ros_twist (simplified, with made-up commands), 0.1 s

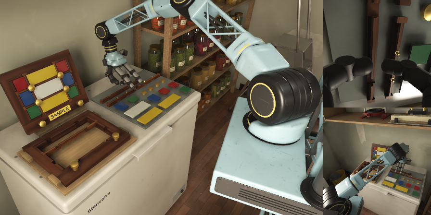R 770 -372 909, -24 7 -97, -94 25 25, 11, tips 0 -18 158, 30 125 157, 0 16 160, -30 125 157. Base. Camera 141 690 1649, 28 -76 -58, -93 -37 4

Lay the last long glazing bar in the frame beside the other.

twist: {linear: {x: -0.009, y: 0.001, z: -0.051}, angular: {x: 0.00, y: 0.00, z: 0.00}}
gripper: {position: 0.011}
thumb: {thumb_x: 0.000, thumb_y: 0.000, thumb_z: 0.000}
index: {index_x: 0.000, index_y: 0.000, index_z: 0.000}
middle: {middle_x: 0.000, middle_y: 0.000, middle_z: 0.000}
ring: {ring_x: 0.000, ring_y: 0.000, ring_z: 0.000}
cmd_vel: {linear: {x: 0.000, y: 0.000}, angular: {z: 0.00}}
